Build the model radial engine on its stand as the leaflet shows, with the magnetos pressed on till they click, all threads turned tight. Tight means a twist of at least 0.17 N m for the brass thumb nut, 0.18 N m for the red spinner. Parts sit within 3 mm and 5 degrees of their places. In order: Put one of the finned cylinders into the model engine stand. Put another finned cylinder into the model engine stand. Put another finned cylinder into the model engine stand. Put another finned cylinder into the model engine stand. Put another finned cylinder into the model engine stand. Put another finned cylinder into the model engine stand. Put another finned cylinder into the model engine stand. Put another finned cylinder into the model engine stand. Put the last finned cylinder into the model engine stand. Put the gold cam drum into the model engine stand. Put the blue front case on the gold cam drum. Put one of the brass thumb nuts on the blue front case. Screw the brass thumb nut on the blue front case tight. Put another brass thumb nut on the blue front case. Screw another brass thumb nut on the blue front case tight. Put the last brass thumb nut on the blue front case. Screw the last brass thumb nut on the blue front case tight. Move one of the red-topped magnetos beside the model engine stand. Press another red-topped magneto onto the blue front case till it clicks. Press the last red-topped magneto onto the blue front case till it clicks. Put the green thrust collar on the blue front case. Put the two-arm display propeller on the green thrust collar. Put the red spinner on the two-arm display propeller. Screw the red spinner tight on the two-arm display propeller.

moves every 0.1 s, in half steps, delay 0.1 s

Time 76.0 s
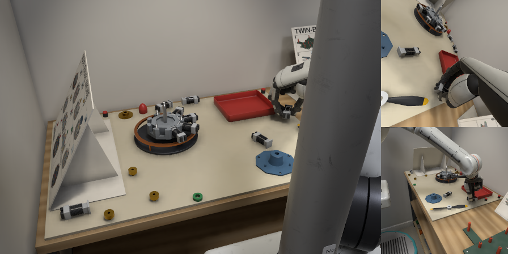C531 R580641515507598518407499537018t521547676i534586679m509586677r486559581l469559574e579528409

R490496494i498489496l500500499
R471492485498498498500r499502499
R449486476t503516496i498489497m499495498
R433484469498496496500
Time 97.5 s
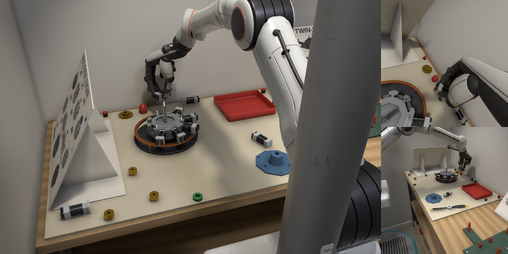C531 R470627526495600497424498565019t521546676i534587678m509586678r486561579l469559572e535539418

R487444395504504510500
R485456389504502510500t502518495m500492497
R485464383504504510500
R484470381504504510500
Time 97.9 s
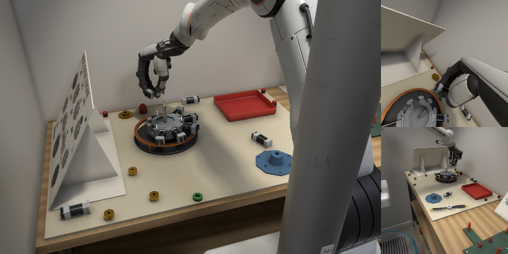C531 R466615503486599502427488567019t521546676i534587678m509586678r486561579l469559572e539518398

R485486387504504508500
R485504397504502508500
R488522421502502506500
R494536452500500504500
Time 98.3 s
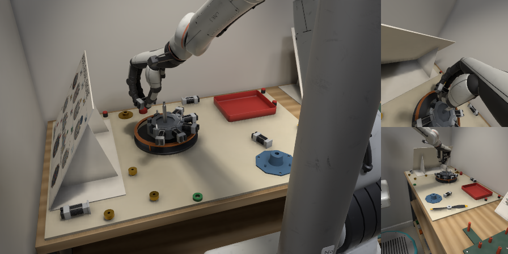C531 R462614480480598508430480569019t521546676i534587678m509586678r486561579l469559572e544507378

R499540474
R501538488498500502500
R500530494
R502522498
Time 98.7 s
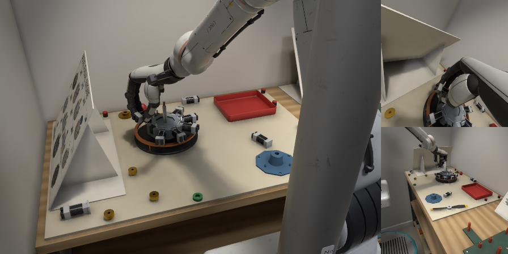C531 R462622475478597508431479569019t521546676i534587678m509586678r486561579l469559572e544507377

R502510500
R502502498t502517495m499493497
hold
hold
R502506498
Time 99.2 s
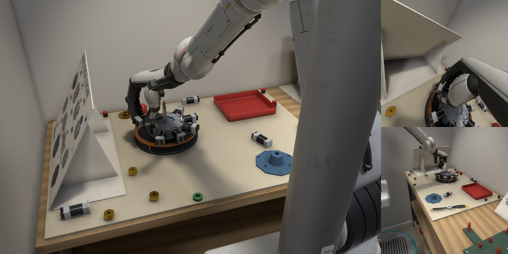C531 R462624475478597507431479569019t521546676i534587678m509586678r486561579l469559572e543507378

R504514498
R504518498
R504512500498498502500
R504508500498498504500
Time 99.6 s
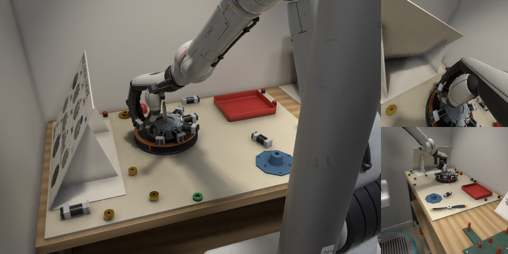C531 R462627475478597507431479569019t521546676i534587678m509586678r486561579l469559572e542508380

R504506500
R504504500
R506500502
hold
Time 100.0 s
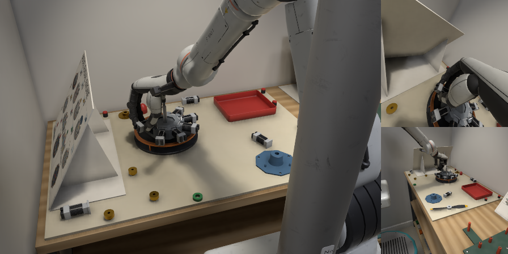C531 R462629475477597506431479569019t521546676i534587678m509586678r486561579l469559572e542509382

R506498498
R508498496
R508496494
R508496494498502498500
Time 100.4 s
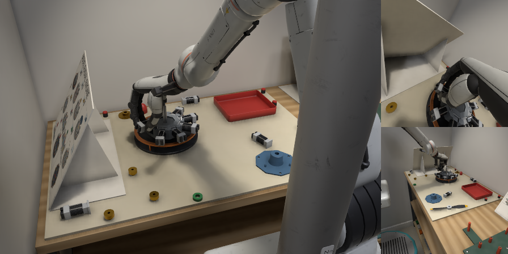C531 R463629475476597506431479569019t521546676i534587678m509586678r486561579l469559572e542509382

R506498494494502496500
R500500498492502492500
R498502502491504488500
R496502502489504487500t504518494m500491496
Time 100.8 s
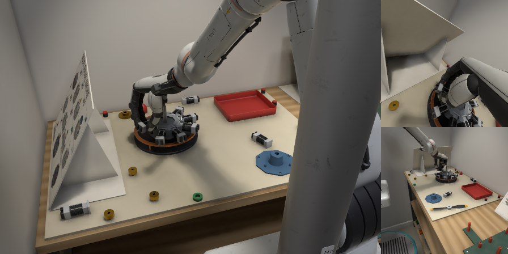C531 R464629474480598503431484570019t520547676i534587678m509587678r486561579l469559572e542508381

R496502504491502488500
R498502502494500492500
R500502500498498496500t503519494i498489497
R502500498500494498500t503521494m499490497
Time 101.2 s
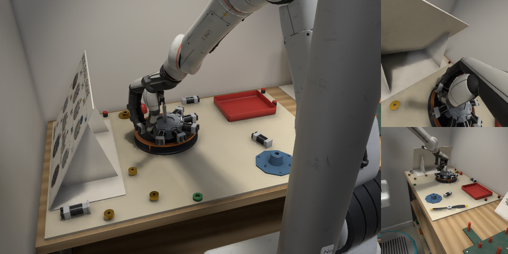C531 R463630475488599496431495572019t521547676i534587678m509587677r486561579l469559572e540510383

R500500498502492500500m499490496
R500500498
R500502498500498500500t503519494m499492496
R500502498t502518495i499490497m500492497
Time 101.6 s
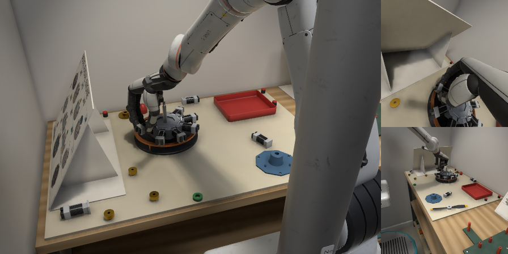C531 R463631475489599496428495569019t521547676i533587678m509586678r486561579l469559572e539510384

R502504500498500498500t502517495m500493497
R500506500496504496500
R500508500494504494500t502516495i498491497m499494498
R500504498
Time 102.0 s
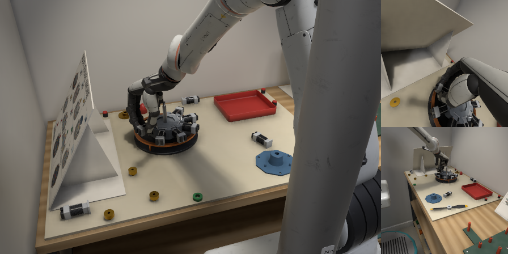C531 R463632475491599495428497570019t521546677i534587678m509586677r486561579l469559572e538511385

R500500498500502498500
R502498498
Rm500493497
hold
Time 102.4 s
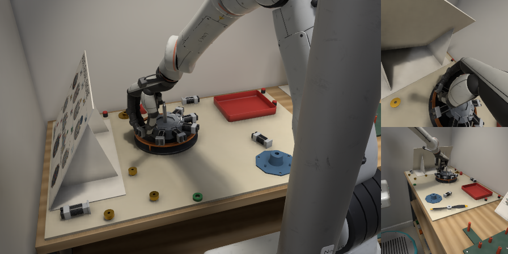C531 R462633475494600493429500571019t521546676i533587678m509587678r486561579l469559572e537511386

R502504498500500498500
R502510498498500496500
R500512498
R500510498500500498500
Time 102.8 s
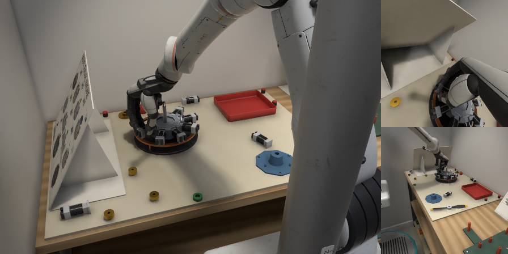C531 R463634475495600493429502571019t521546676i533587678m509586678r486561579l469559572e537512386

R502506498502500498500t502517495
R502502498
R502500498502500500500i499490497
hold
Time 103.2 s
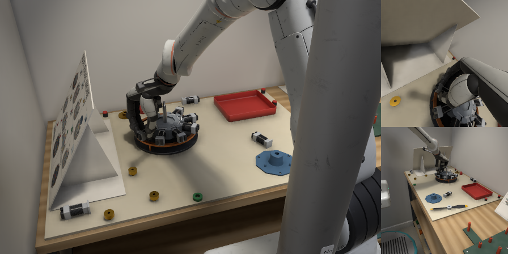C531 R462636475497600493429502571019t521546676i533587678m509586678r486561579l469559572e536512387

R502498498
hold
Rt502515496i498492498m500494498
Rt501506498i499497499m500497499
Rt500499500i500501500m500501500
Rt500499500
Rt500499500i500502500m500502500
Rt500498500i500502500m500502500
Rt500496500i500504500m500505500r500500501l500500501
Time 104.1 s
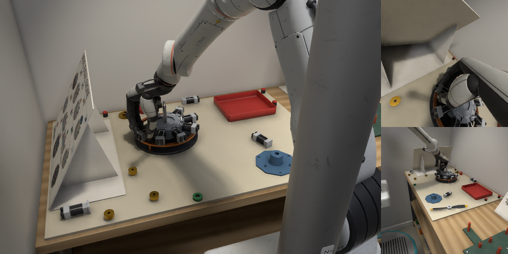C531 R462637475497600494429502571023t521544677i534589678m509588678r486561579l469559572e536512387

Rt500492500i500507500m500508500r500499502l500499502
Rr500497509l501497508
Rr500498506l501498505
Rr500496506l501497505
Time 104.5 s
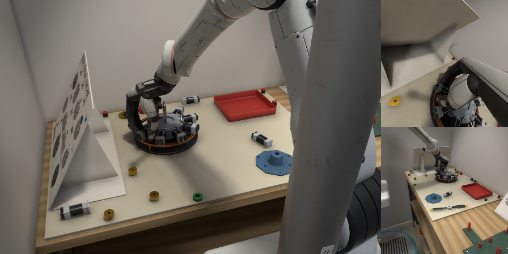C531 R462637475496600494429502571038t521537677i534596678m509596678r486558585l469557577e536512387

Rt501500500r500498505l501498504
R502496498
R502480498r500500503
R502458498r500501502l501501502
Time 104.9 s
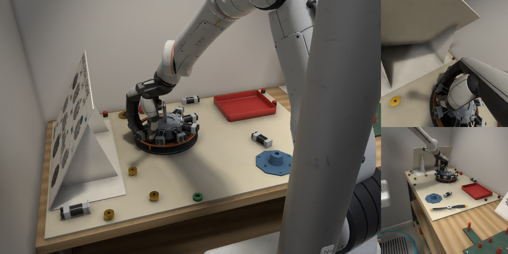C531 R462636475497600494429502571039t521536677i534596678m509597678r486556591l470554582e536512387

R502434498r500501502
R502418498r500501502l500501502
R502410500
R502408500
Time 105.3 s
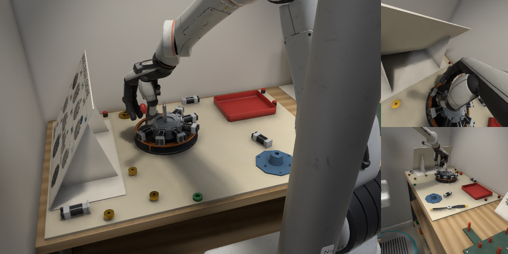C531 R462621475496600494429501571039t521536677i534597678m509597678r486557593l470555584e539509381

R502412500
R502426498
R502440498
R502452498
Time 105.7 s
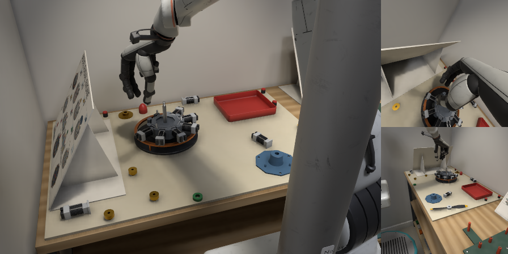C531 R462604475496600494429502571039t521536677i534597678m509597678r486557594l470556585e543506376

R502472500
hold
hold
hold
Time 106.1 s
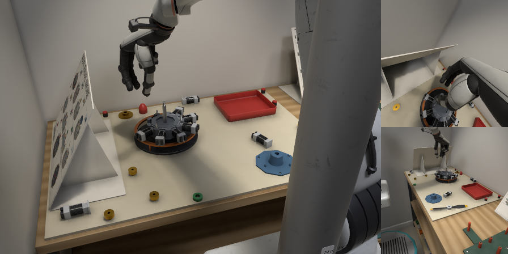C531 R462599475497600494429502571039t521536677i534597678m509597678r486557594l470556585e544506374

hold
B500494500
B500482500
B500467501
B501454501
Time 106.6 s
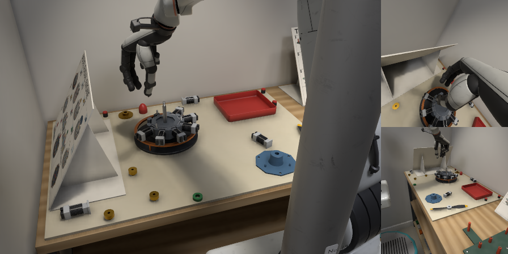C531 R465599476497600494429502571039t521536677i534597678m509597678r486557594l470556585e546506375

B501446501
B501443501
B501443501
B501450501
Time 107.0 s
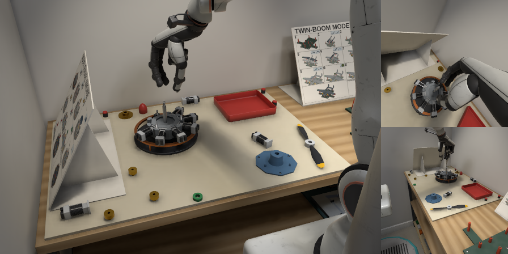C531 R486599483497600494429502570039t521536677i534597678m509597678r486557594l470556585e568506383

B500458501
B500472500
B500487500
hold
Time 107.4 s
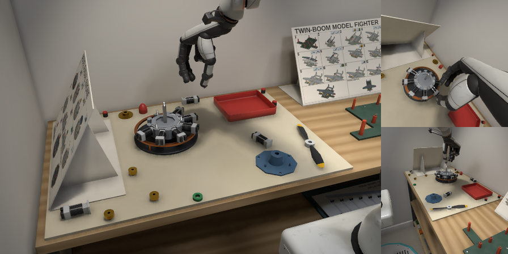C531 R504599489496600494429502570039t521536677i534597678m509597678r486557594l470556585e585506389

hold
hold
hold
R491504482500502502500
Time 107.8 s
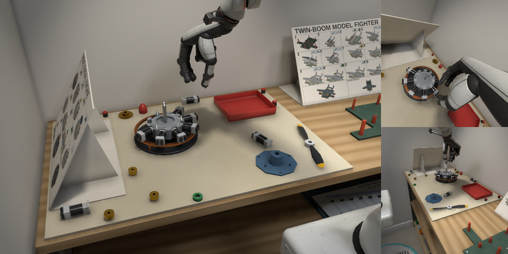C531 R504599489497600494429502570039t521536677i534597678m509597678r486557594l470556585e586506389

R478512463498506504500
R465520444498510506500
R457524432496512508500
R450530422496512510500
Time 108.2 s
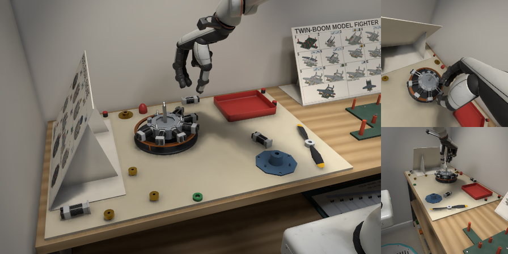C531 R499602482494600493432501573039t521536677i534597678m509597678r486557594l470556585e586505386

R442532413496514510500
R440534409496514510500
R446532415496514510500
R451528424496512510500
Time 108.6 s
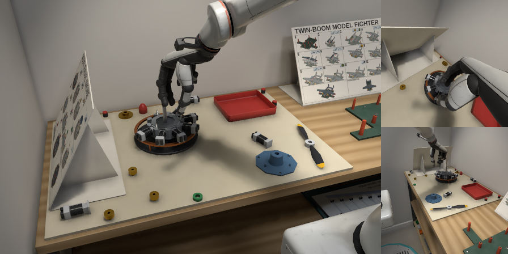C531 R486609464487599491440499580039t521536677i534597678m509597678r486557594l470556585e585504380

R457524434496510510500
R463522442496510510500
R465522444496510508500
R466518448498510506500
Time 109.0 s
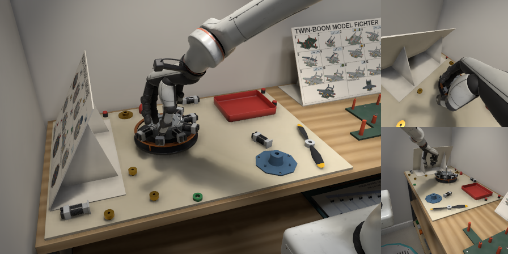C531 R476616449480597490447498585039t521536677i534597678m509597678r486557594l470556585e583503377

R470518451498508506500
R470518451498508508500
R468518450498510508500
R466520446498510508500
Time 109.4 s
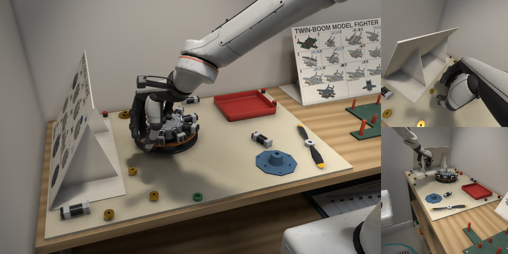C531 R468620438475596491453496588039t521536677i534597678m509597678r486557594l470556585e580504375

R463522442498510508500
R457526434498512508500
R451528428498512510500
R451528428498512510500
